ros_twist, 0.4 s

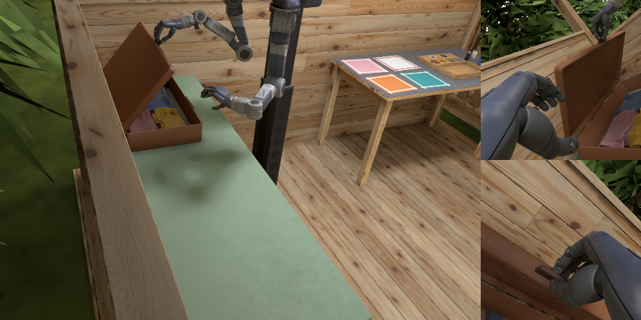R 432 -297 431, 56 -10 -82, 81 -13 57, 3, tips 16 37 124, 21 56 125, 4 56 125, -12 56 121, -26 51 108. L 409 196 322, 32 -70 -64, -27 58 -77, 55, tips 15 -12 124, 21 -82 125, 4 -82 125, -12 -82 121, -27 -81 111. Base. Camera 1233 1606 1165, -48 -66 -58, -84 53 9

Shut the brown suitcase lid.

right_twist: {linear: {x: 0.063, y: 0.009, z: 0.000}, angular: {x: -0.01, y: 0.01, z: 0.03}}
right_gripper: {position: 0.000}
right_thumb: {thumb_x: 0.000, thumb_y: 0.000, thumb_z: 0.000}
right_index: {index_x: 0.000, index_y: 0.000, index_z: 0.000}
right_middle: {middle_x: 0.000, middle_y: 0.000, middle_z: 0.000}
right_ring: {ring_x: 0.000, ring_y: 0.000, ring_z: 0.000}
right_little: {little_x: -0.003, little_y: 0.002, little_z: 0.000}
left_twist: {linear: {x: 0.000, y: 0.000, z: 0.000}, angular: {x: 0.00, y: 0.00, z: 0.00}}
left_gripper: {position: 0.056}
left_thumb: {thumb_x: 0.000, thumb_y: 0.000, thumb_z: 0.000}
left_index: {index_x: 0.000, index_y: 0.000, index_z: 0.000}
left_middle: {middle_x: 0.000, middle_y: 0.000, middle_z: 0.000}
left_ring: {ring_x: 0.000, ring_y: 0.000, ring_z: 0.000}
left_little: {little_x: 0.000, little_y: 0.000, little_z: 0.000}
cmd_vel: {linear: {x: -0.055, y: 0.002}, angular: {z: -0.025}}
